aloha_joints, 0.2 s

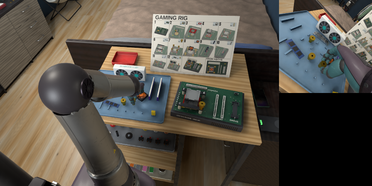R joints -56 11 -49 127 56 15 -57, 455 101 51, 0 0 -100, 96 29 0, 15, tips 14 31 124, 24 62 125, 6 60 125, -10 42 56, -22 42 51. Torso joints 560. Base. Camera -109 -193 774, 62 28 -73, 33 -94 -8
[-0.979, 0.184, -0.857, 2.218, 0.973, 0.258, -1.000, 0.16, 0.014, 0.031, 0.124, 0.024, 0.062, 0.125, 0.006, 0.060, 0.125, -0.010, 0.042, 0.056, -0.022, 0.042, 0.051, 0.560, 0.000, 0.000, 0.000]

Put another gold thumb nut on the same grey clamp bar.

[-1.082, 0.118, -0.993, 2.190, 0.747, 0.325, -0.840, 0.01, 0.017, 0.047, 0.119, 0.022, 0.052, 0.122, 0.006, 0.054, 0.122, -0.011, 0.043, 0.056, -0.021, 0.041, 0.052, 0.560, 0.000, 0.000, 0.000]
